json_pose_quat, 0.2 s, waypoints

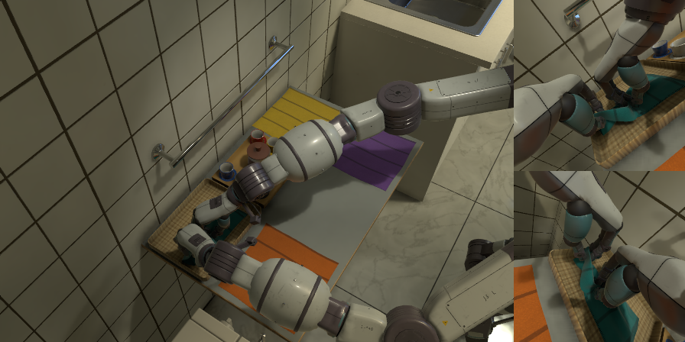R 933 324 30, 8 4 -100, 91 41 9, 0, tips 22 50 151, 30 70 153, 6 71 154. L 949 408 55, 25 -11 -96, -88 38 -27, 1, tips 23 -49 152, 30 -71 154, 5 -70 154. Base. Camera 507 987 1278, 24 -58 -78, -94 -35 -2
{"right": {"position": [0.933, 0.324, 0.030], "rotation": [0.023, 0.544, 0.838, 0.037], "gripper": 0.000, "thumb": [0.022, 0.050, 0.151], "index": [0.030, 0.070, 0.153], "middle": [0.006, 0.071, 0.154]}, "left": {"position": [0.949, 0.408, 0.055], "rotation": [0.077, -0.543, 0.828, -0.115], "gripper": 0.001, "thumb": [0.023, -0.049, 0.152], "index": [0.030, -0.071, 0.154], "middle": [0.005, -0.070, 0.154]}, "base": [0.000, 0.000, 0.000]}

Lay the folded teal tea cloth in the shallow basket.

{"right": {"position": [0.933, 0.324, 0.033], "thumb": [0.022, 0.053, 0.150], "index": [0.030, 0.066, 0.153], "middle": [0.006, 0.070, 0.154]}, "left": {"gripper": 0.000, "thumb": [0.022, -0.053, 0.151], "index": [0.030, -0.065, 0.152], "middle": [0.006, -0.068, 0.153]}}
